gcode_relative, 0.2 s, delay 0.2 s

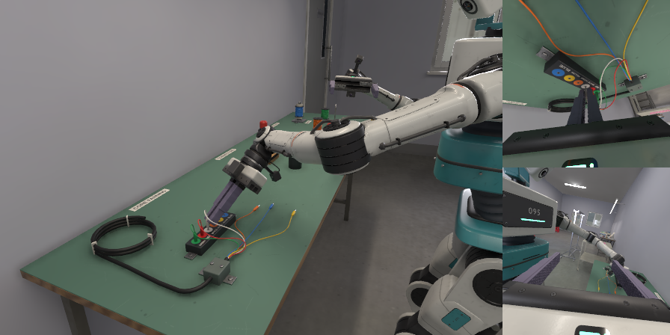R 412 -84 324, -34 94 -7, 94 34 7, 128. L 588 453 54, 28 66 -70, -92 39 0, 7. Base. Camera 97 982 467, 53 -77 -36, -83 -56 -2

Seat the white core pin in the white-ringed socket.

T2 G91 G1 X-1.1 Y0.8 Z-6.3 A-0.5 B0.5 C-0.4 S0.0
